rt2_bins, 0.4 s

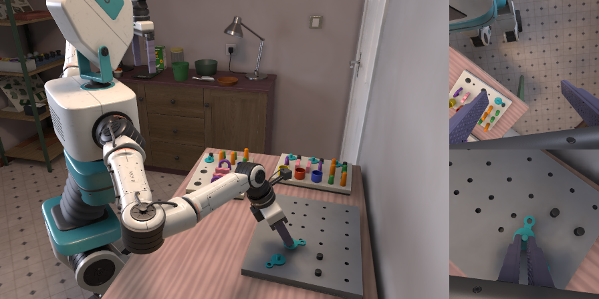R 386 -537 861, 43 -15 -89, -33 -94 0, 11. L 309 208 1214, 0 0 -100, 0 100 0, 128. Camera -212 -1112 1555, 50 74 -45, 83 -56 0

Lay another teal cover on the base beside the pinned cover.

0 139 165 170 128 127 151 255 128 128 128 128 128 128 0
